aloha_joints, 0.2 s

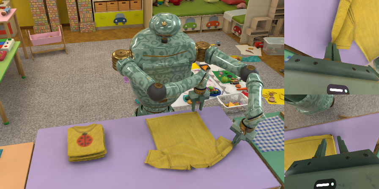R joints 96 -19 -95 94 115 -109 -32, 317 161 777, -1 0 -100, -1 100 0, 36. L joints 103 33 -99 64 137 -103 5, 614 236 767, -22 -15 -97, -80 -53 26, 3. Torso joints 168. Base. Camera 1423 -425 1683, -81 19 -55, 23 97 -1
[1.799, 0.578, -1.724, 1.121, 2.397, -1.791, 0.083, 0.02, 1.684, -0.327, -1.654, 1.646, 2.010, -1.902, -0.555, 0.32, 0.168, 0.000, 0.000, 0.000]

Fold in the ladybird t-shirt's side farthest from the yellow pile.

[1.798, 0.577, -1.724, 1.118, 2.398, -1.792, 0.081, 0.00, 1.671, -0.322, -1.661, 1.641, 1.996, -1.895, -0.559, 0.27, 0.168, 0.000, 0.000, 0.000]
